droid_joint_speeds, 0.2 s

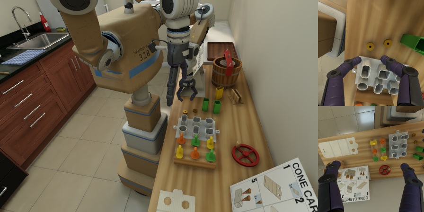R joints 155 31 -131 106 -77 49 60, 342 -301 453, 0 0 -100, 0 100 0, 126, tips 0 -74 146, 0 74 147. L joints 97 -6 -121 105 -58 -2 44, 280 61 119, 0 0 -100, 90 43 0, 41, tips 0 29 146, 0 -28 146. Torso joints 582. Base. Camera 480 -727 760, -34 68 -65, 92 39 -6

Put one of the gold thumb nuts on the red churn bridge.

[0.00, 0.00, 0.00, 0.00, 0.00, 0.00, 0.00, 0.00, 0.000, 0.000, 0.000, 0.000, 0.000, 0.000, -0.10, -0.05, -0.12, -0.09, 0.10, -0.08, -0.36, 0.67, 0.000, 0.000, 0.000, 0.000, 0.000, 0.000, 0.000, 0.000, 0.000, 0.00]
